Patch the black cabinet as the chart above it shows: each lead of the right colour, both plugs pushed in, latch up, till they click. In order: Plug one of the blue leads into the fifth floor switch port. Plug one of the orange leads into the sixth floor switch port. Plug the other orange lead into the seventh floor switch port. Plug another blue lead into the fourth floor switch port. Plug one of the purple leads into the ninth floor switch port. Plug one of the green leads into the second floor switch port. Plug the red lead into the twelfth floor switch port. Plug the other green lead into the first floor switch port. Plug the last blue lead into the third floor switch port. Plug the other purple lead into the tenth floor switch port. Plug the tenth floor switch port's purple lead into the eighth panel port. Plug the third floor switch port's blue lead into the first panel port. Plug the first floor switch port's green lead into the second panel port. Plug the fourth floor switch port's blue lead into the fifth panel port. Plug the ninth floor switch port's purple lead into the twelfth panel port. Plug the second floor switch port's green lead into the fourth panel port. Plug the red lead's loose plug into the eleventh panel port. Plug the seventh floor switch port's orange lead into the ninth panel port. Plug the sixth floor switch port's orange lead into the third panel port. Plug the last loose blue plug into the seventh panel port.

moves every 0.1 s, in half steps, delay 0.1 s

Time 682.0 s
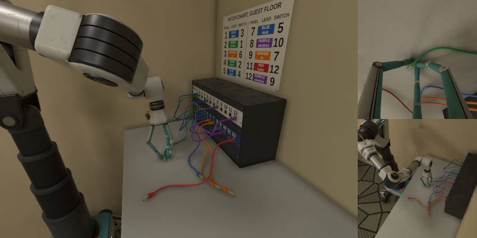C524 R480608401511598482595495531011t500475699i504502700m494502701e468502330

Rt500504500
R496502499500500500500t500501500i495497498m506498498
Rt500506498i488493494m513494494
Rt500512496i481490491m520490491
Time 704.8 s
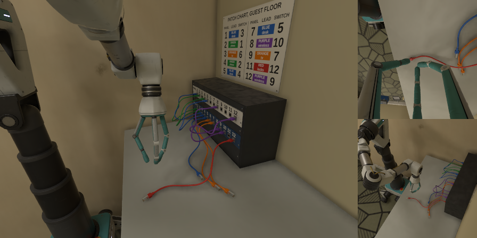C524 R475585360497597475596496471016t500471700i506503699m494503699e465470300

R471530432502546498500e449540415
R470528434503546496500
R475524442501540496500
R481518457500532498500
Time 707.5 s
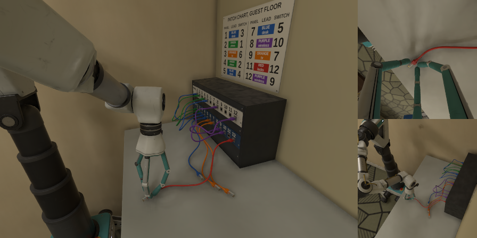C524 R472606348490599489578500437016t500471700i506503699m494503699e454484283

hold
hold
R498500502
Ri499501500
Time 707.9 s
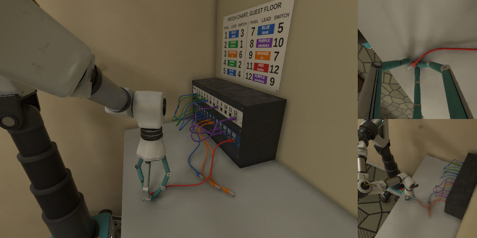C524 R472608348490599491578502437016t500471700i506503699m494503699e454485283

hold
Ri499501501
Rt500506499i496498500m504498500
hold
Rt500505500
Rt500504501
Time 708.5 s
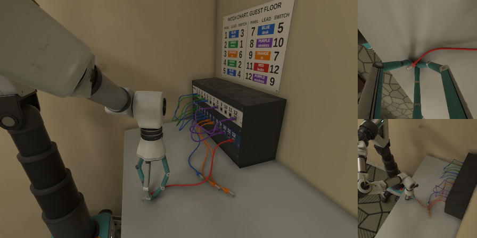C524 R472608348490599491578502437011t500476699i504502700m494502700e454485283

Rt500504500
Rt500504499i493496497m508496497
R496500501498500498500t500508497i486492494m515492494
R496500501495500493500t500513495i480489490m520489490
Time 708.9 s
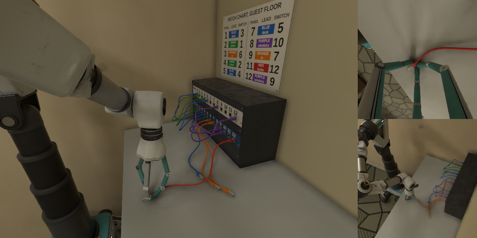C524 R472608348490599490578502437008t500479699i504501700m496501700e454485283

R494498503491500489500t500511496i482491492m518491492
R493498505490500487500t500512496i481490491m519491491
R493498505491500489500
Rt500507498i486493494m514494494
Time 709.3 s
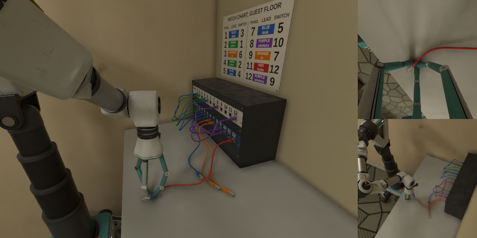C524 R472608349497599486578494437006t500480698i504501699m496501700e455486285

R498498502
R498498502498500500500m515493493
Rm514494494
hold
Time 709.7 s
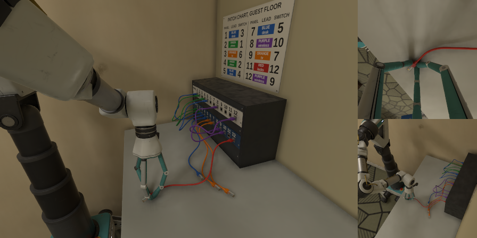C524 R472608348497599484578492437007t500479698i504501699m496501700e455487285

hold
R498492500
R498484502
R500464502500496500500e497480492
R501448506498492500500e499472492
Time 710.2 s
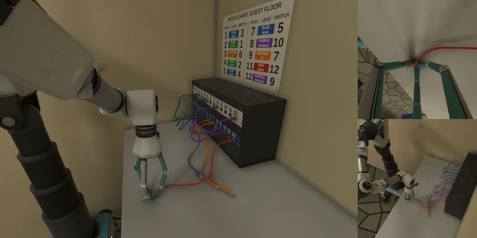C524 R472607348497599484578492437007t500479698i504501699m496501700e455485285

R506446515496480501500e508468503
R511454524494468503500e517476520
R514462530491458505500e526476534
R516468532491454505500e529480542
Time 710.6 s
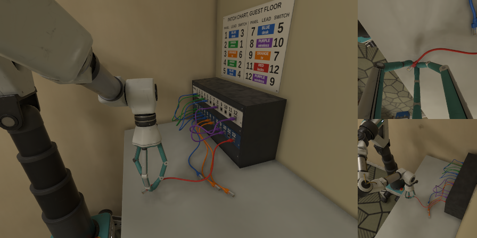C524 R473599350498598483583492445007t500479698i504501699m496501700e456482286

R516470532489454505500
R514470532489454505500
R514470534490454503500
R514470534490454503500
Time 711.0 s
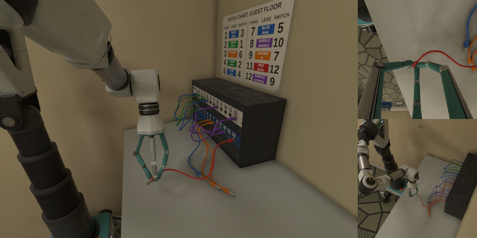C524 R476594356502597476596492474007t500479698i504501699m496501700e463477296

R514470532490454503500
R514470532490454501500
R512472532490452501500e517480539
R512470532490452499500e517476539
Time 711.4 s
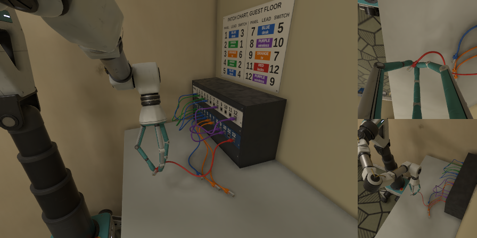C524 R479589361508596472600492501007t500479698i504501699m496501700e466475303

R514470532490452499500e512484530
R514472530490454497500e506502515
R514470528490454497500e504508513
R513472526490454497500
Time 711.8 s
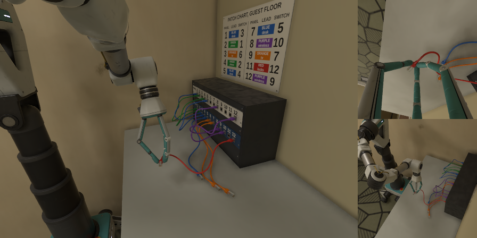C524 R482585365516594470596492526007t500479698i504501699m496501700e468473307

R514470528491454495500
R515472526491454495500
R515470526491454493500
R515470526491452493500e502494502
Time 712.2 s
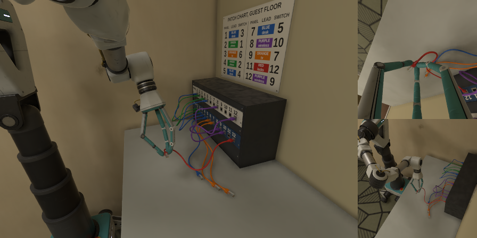C524 R486580370528592471583492555007t500479698i504501699m496501700e469471310

R515470526491452493500e499504496
R513472524491454493500e497504492
R515470524493454491500i486493494
R515472524493454491500
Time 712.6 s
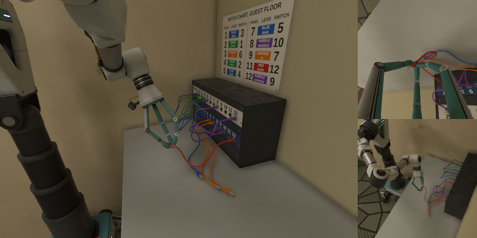C524 R490575374538589474567493574007t500479698i504501699m496501700e469471311

R515472524495452491500e490510470
R515472522495454491500e488514466
R516472520495454491500
R517470520495454489500
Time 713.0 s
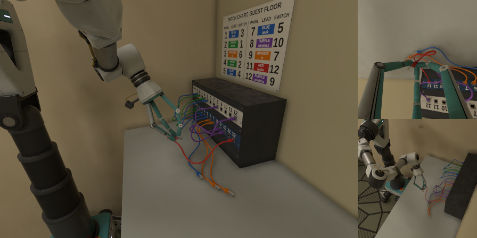C524 R494570379549586485541493591007t500479698i504501699m496501700e468472307

R517472520497452490500e480514453
R516472520497452490500e475526444
R516472518499452490500e470530438
R518470518500454488500
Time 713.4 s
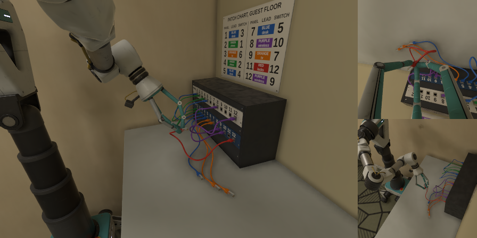C524 R497566383555583496518493598007t500479698i504501699m496501700e465473301

R520472519500454488500
R524472519502454488500
R530476520501452490500
R540480519501452492500e465506445
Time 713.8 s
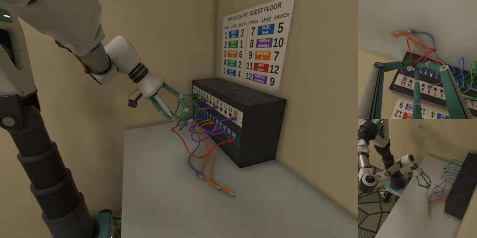C524 R501561387560579512490493599007t500479698i504501699m496501700e461474293

R558486520501452494500e468504451
R574494520503452496500
R592502522503452496500
R600506523502454498500
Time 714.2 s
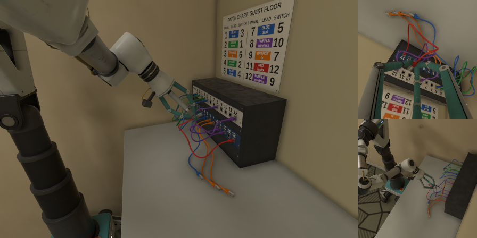C524 R512559392555577531459493591007t500479698i504501699m496501700e456473285

R598510523500462498500
R590514522500472498500t500508498m514493493
R572520522500484498500t500507498m514494494
R554520517
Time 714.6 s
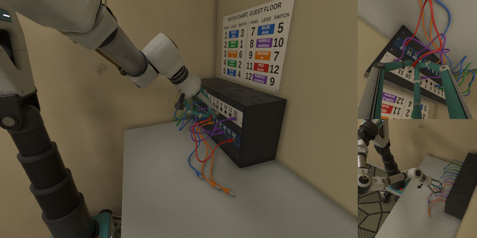C524 R528562396548577542441493580007t500479698i504501699m496501700e459471289

R531514512500498500500
hold
hold
hold
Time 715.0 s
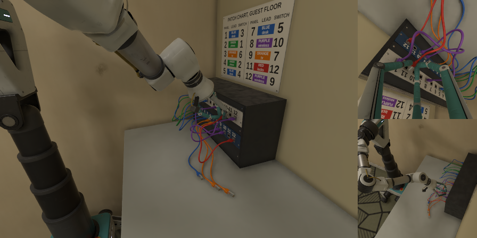C524 R534564398547577543439493579007t500479698i504501699m496501700e461472292

R505498505491502507500
R511496508482504514500e524464548
R513494510482504512500
R507498507t500508498m514493493
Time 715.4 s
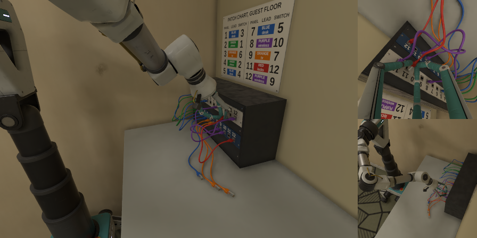C524 R535565398544581538440495580007t500479698i504501699m496501700e463469296

R504502499t500507498m514494494
R503506492
hold
hold
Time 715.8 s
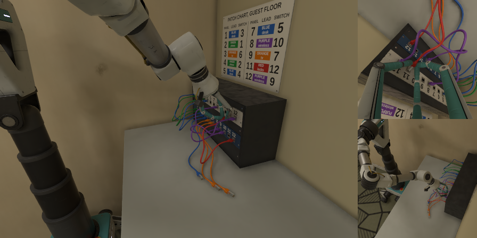C524 R536566398543583535441496581007t500479698i504501700m496501700e464467299

Rt500508498i485493493m514493493
Rt500509498i483491492m516492492
hold
Rt500510497i481490491m518491491
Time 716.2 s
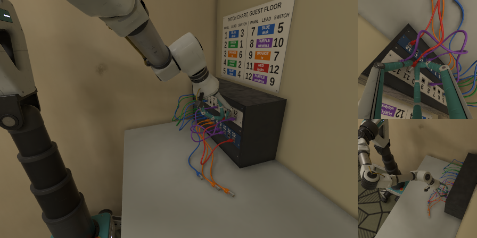C524 R536566398543583535441497581007t500480698i504501700m496501699e464467299

R500498502499502506500t500511497m518490491
R501496504498508514500e506498513
R503492504497512520500
R505492507497514524500e512490530
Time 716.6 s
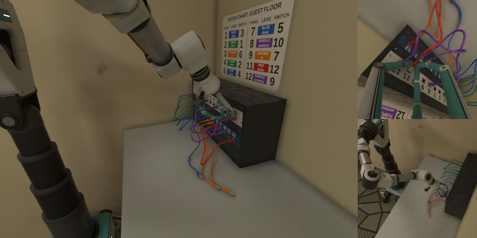C524 R536566398540585534443495582006t500480698i504501700m497501699e465467300

R505490507497514524500m518490491e512484532
R503490508499514522500
R503486510504518519500
R503486510506520513500
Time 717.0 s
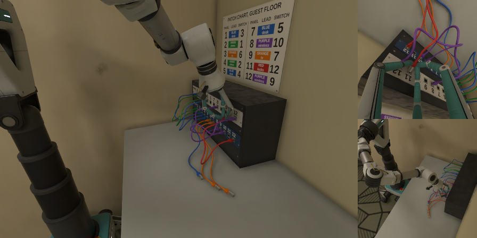C524 R537565398531590530451488587006t500480698i505501700m497501699e467465305

R503486510505520507500
R503490510502514500500
R505492511499508496500
R505494509499506494500
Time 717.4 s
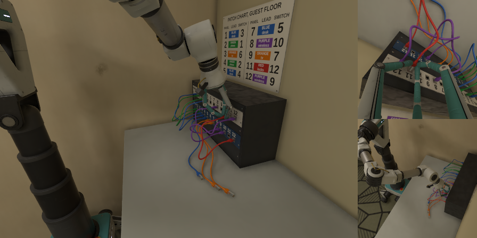C524 R537563399530591528461485591006t500480698i505501700m497501699e468464308

R505494509501506494500
R507494507501506494500
R507492507501504494500
hold
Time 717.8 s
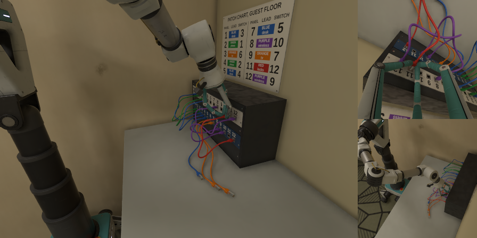C524 R538563400534590527465486592006t500480698i505501700m498501699e468464308

hold
hold
Rt500494500i500502500m497502500
hold
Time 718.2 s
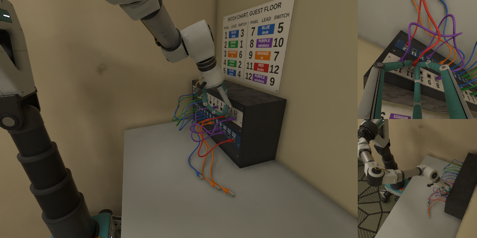C524 R538563400534590527465486593008t500478698i506501700m497501699e468464308

Rt500494500
R497498504500500498500t500495500
Rt500498500m497502501
Rt500500501m496502502
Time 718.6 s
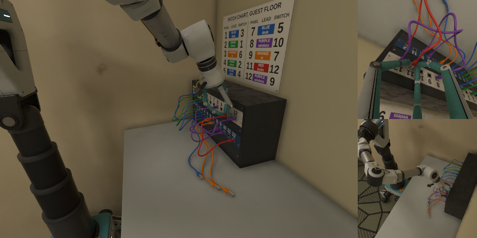C524 R539563400535590527465486592015t500472698i507503700m496503699e468464308

Rt500502501m495503502
Rm495503502
hold
Rt500499500m495501501
Rm495500500
Rm496499499
hold
Rm496499500
R496496501496498499500t500503501i496498500m502499501
R488498500490496497500
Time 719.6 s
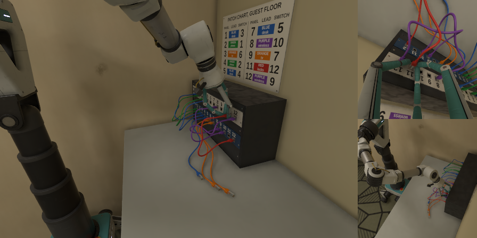C524 R538563400535590527464486592014t500473699i506503700m495503699e468465308

R478500497485492494500t500504500m503498500
R469502492479488491500t500505500i497499499m504499500
R471502490481488491500t500505500
Rt500501500i495498498m503499499
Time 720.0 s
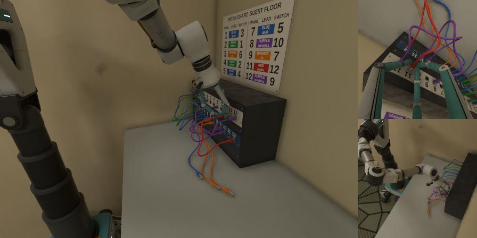C524 R535563399538590520458497591008t500480700i505502701m495502701e468463309

Rt500515495i478488489m522488489
R496498499498500500500t500530488i461479476m539479476
Rt500497501i497501500m502502500
Rt500507498i486495494m514494494
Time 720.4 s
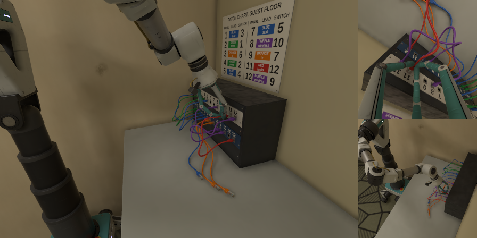C524 R534564398538590518457500591004t500484698i503498699m496500700e468463309

Rt500522492i468485482m532484482
Rt500537483i453476466m548475466
Rt500537482i452476465m549474465
R496498499t500536483i452476466
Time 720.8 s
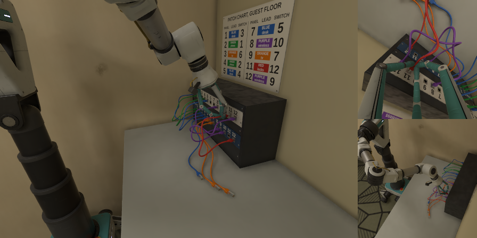C524 R534564398538591518458500591002t500485698i503498699m497500699e468463309

R498496500t500529488i459480474m540479474
Rt500525490i464483479m535482479
R500496502
R501496504
R505496505
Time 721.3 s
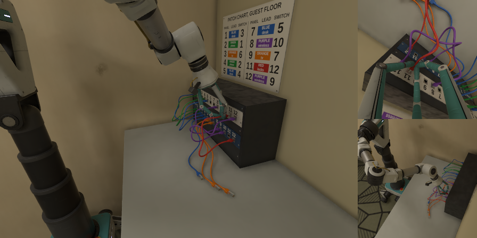C524 R535564398538591518458500591002t500485698i503498699m497500699e468463309

R509496507t500527489i462482477m538480476
R513496508t500531487i458480473m542478472e503494510
R517494508t500534484i454477468m546475468
R521494509t500536483i452476466m547474466
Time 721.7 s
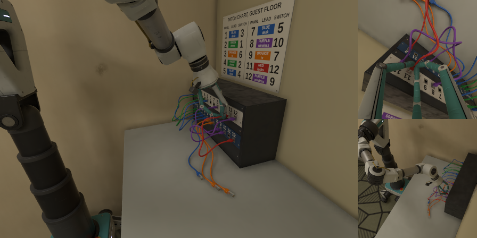C524 R535564398538591518458500591002t500485697i503498699m497500699e468462311

R523492509
R525492509
R529490510
R529490510
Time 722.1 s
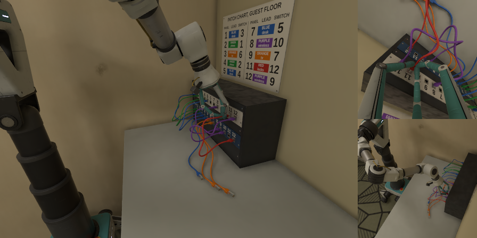C524 R536564398537591518458500591001t500485697i503498698m498500699e469462312

hold
R518490504
R510492503
R504492503
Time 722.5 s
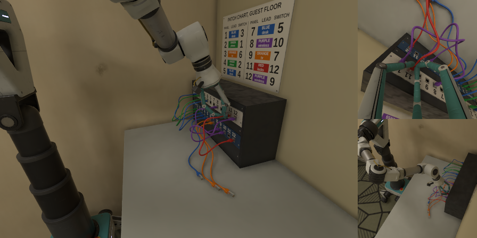C524 R537564399537591518458500591001t500486697i503498698m498500699e469462312

R500494500
R496494499
R494494499
R494494499
